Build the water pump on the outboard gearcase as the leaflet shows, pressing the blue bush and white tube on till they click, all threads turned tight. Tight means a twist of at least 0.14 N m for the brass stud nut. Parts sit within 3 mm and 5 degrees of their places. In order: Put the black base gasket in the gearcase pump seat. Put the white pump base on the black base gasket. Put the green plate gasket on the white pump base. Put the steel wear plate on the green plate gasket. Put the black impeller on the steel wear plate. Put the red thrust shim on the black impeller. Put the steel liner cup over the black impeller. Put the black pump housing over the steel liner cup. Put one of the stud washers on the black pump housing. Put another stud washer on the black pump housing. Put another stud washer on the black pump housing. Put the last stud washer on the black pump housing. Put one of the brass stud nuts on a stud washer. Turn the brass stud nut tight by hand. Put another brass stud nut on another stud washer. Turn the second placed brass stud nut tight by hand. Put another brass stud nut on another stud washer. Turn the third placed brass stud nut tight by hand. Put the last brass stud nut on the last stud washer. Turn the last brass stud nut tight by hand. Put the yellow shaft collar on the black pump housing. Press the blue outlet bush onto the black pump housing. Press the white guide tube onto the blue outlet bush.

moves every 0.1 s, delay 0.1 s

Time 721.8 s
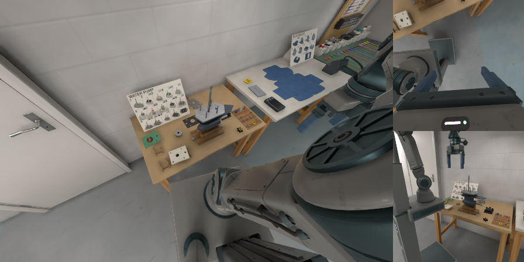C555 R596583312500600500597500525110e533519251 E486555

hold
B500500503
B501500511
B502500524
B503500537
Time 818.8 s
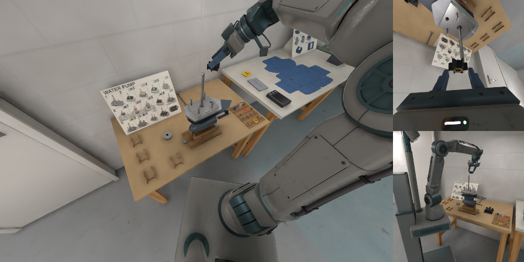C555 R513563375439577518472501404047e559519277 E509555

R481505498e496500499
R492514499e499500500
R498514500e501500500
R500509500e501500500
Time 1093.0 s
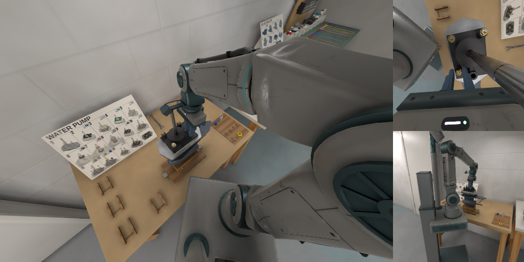C555 R494608324492599492431500573019e537516257 E509555

R500500499500487500500
hold
hold
R500500500500524500490
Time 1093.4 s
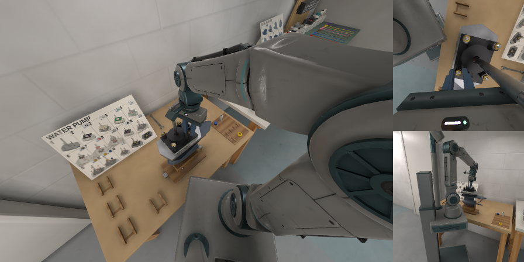C555 R494608324495599490412500548019e538516259 E509555

R500500500500547500500e494501484
R500499500501557500500
R500499500500557500500
R500499500500557500500
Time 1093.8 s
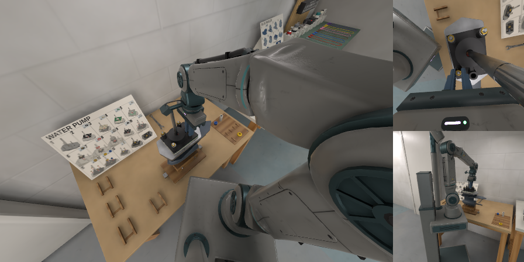C555 R494608324491599495449500586012e536517254 E509555

R500499500500558500500
R500499500500558500500
R500499500500557500500e483505482
R500499500499557500500
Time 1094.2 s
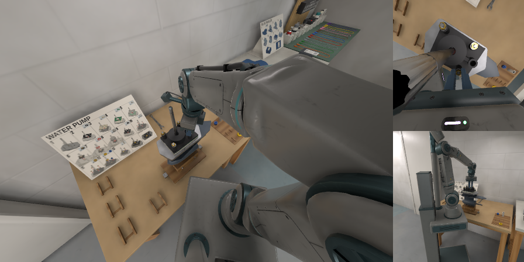C555 R494608324490599504530499595012e532518246 E509555

R500499500500554500500e476507484
R500499500500534500500
R500499500500513500500
hold
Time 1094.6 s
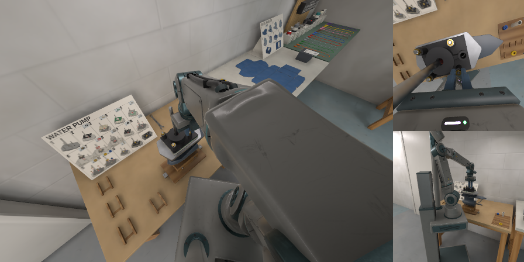C555 R494608324495599510585499553012e524520240 E509555

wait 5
R500498500
hold
hold
R500498500500477501510
